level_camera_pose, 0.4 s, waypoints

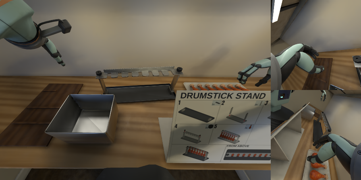R 473 247 275, -9 97 -24, -94 0 34, 38, tips 13 14 105, 20 64 105, 6 65 105. L -274 162 303, -2 97 25, 68 20 -71, 36, tips 13 -15 104, 20 -64 105, 5 -64 105. Base. Head 0 38. Camera 1343, 0 73 68, 100 0 0
R618562319491597476406500534038t500500500i500500500m500500500 L432541326498597525568520429036t500500500i500500500m500500500 B500500500 E500500

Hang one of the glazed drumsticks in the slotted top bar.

R619562318491597476406500534037m500499500 L432540325498597525568520429036t501500500 B485447524
